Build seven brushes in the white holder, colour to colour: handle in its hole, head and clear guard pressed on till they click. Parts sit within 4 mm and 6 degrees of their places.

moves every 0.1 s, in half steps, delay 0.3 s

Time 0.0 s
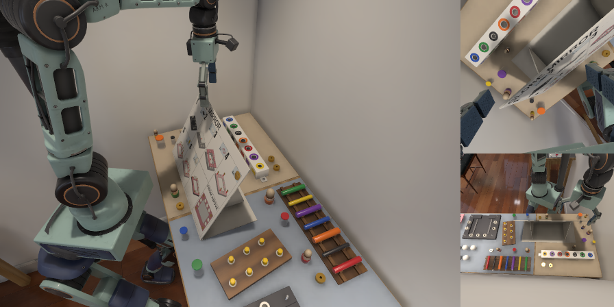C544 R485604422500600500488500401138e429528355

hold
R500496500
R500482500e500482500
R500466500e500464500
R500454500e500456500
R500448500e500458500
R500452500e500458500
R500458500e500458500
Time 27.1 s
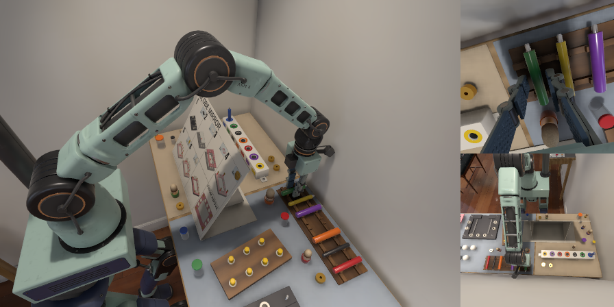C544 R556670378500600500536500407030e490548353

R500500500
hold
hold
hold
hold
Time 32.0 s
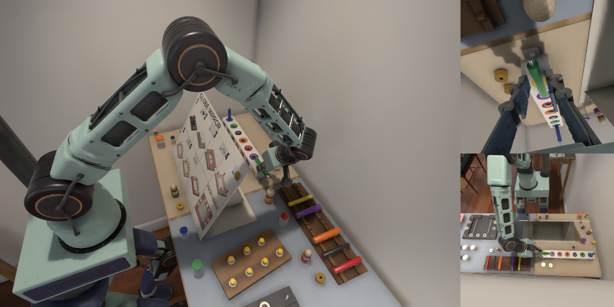C544 R533663394479582554407500463027e491542340

R502502500509500502500
R500500500
hold
hold
R501500498
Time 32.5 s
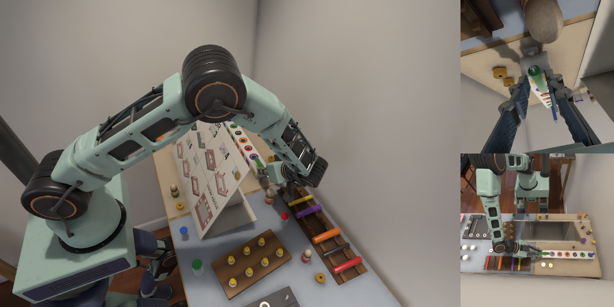C544 R533663394475571566407500464027e495547334

R501498498500500500482
hold
hold
hold
hold
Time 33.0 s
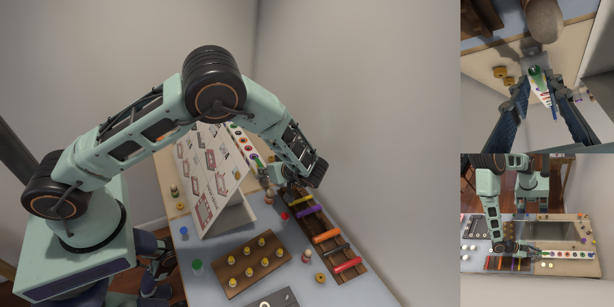C544 R534663393475571566407500464019e495547333

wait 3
R500494502501498498500
R499486506505496495500
R497478515513488487500
R498478527523478478500
R499482537533470467500
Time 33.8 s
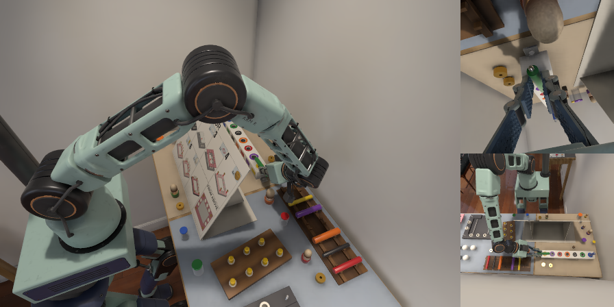C544 R534662394475571566407502463015e495546333

R497486548541466457500
R498488550542466453500
R496490552544466450500
R496492552543466447500
R496490552540468443500
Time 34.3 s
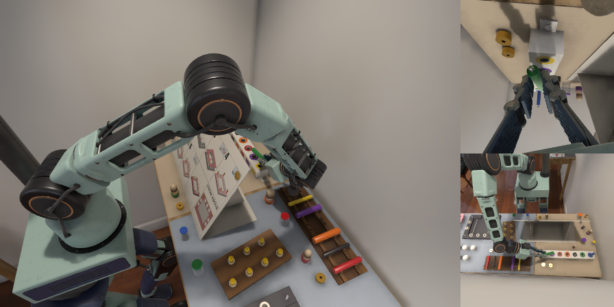C544 R533657403475557578425540447015e498551325

R497488554539470441500
R495490557537470440500
R496490559534472436500
R494490561531472433500
R492488562527472432500
